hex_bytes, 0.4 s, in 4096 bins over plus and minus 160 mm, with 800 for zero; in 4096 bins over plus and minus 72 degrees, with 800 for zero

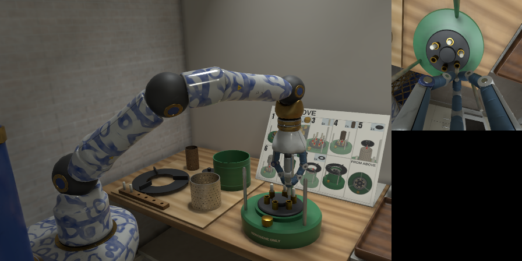R 226 399 832, 0 100 0, 65 0 -76, 4, tips 0 -11 146, 9 5 146, -8 5 146. Base. Camera 559, -2 27 96, 100 7 0

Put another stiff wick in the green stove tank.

7F67FF91780E803800FFF800800800800800800800800800800800800
